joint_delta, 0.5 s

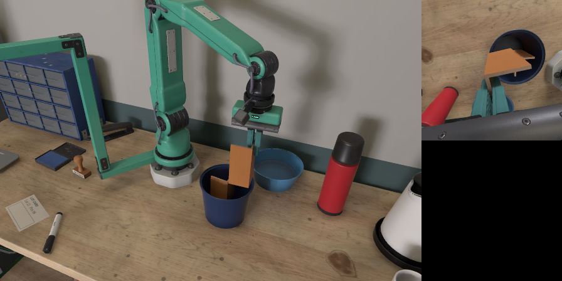R joints -13 -7 115 71 65, 314 75 262, 0 0 -100, -78 -62 0, 5. Camera 792 -363 712, -70 45 -55, 53 85 1

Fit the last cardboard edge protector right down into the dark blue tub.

R516449549505568501
